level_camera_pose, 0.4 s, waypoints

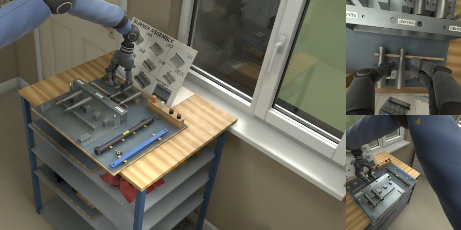R -126 1144 1626, -18 98 -10, -76 -7 65, 34, tips 0 -29 177, 15 28 178, -15 28 178. Base. Camera 2131, 7 62 78, 99 -12 0
R469786656482598490424493565034t500500500i500500500m500500500 B500500500

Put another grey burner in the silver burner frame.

R469794656482598490424493565034
